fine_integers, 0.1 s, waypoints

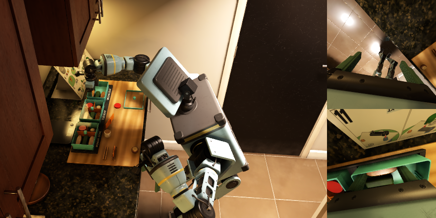R 580 -490 29, 0 0 -100, -21 -98 0, 81. L 343 318 208, 0 0 -100, 35 -94 0, 110. Base. Camera 518 1207 1446, -17 -72 -67, -98 18 6
58013,-48966,2901,-31227,3296,-21,8082,34276,31775,20761,30920,5508,69,11000,0,0,0

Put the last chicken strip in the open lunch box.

58024,-48966,2994,-31248,3042,-30,8582,34318,31745,20755,30921,5506,68,11000,19,27,3
